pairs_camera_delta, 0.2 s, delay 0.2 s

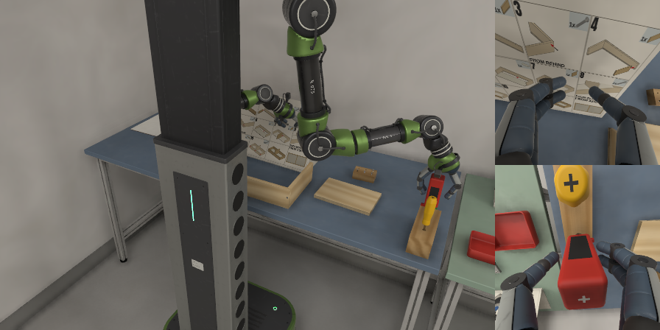R 619 88 1302, 4 84 54, -87 -24 44, 55, tips 0 -37 145, 12 36 146, -12 36 146. L 184 -177 1710, 31 37 88, 89 21 -40, 34, tips 0 26 145, 12 -25 147, -12 -25 147. Base. Camera 905, -1 -86 -50

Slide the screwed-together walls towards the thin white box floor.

R: position x=+0 y=-69 z=-40 rotation rx=+0.0 ry=-0.1 rz=+0.1 grip=+1 index index_x=+0 index_y=+0 index_z=+0 middle middle_x=+0 middle_y=+1 middle_z=+0 | L: position x=+0 y=+0 z=+0 grip=+1 thumb thumb_x=+0 thumb_y=+0 thumb_z=+0 index index_x=+0 index_y=+0 index_z=+0 middle middle_x=+0 middle_y=-1 middle_z=+0 | base forward=+0 left=+0 turn_left=+0.0
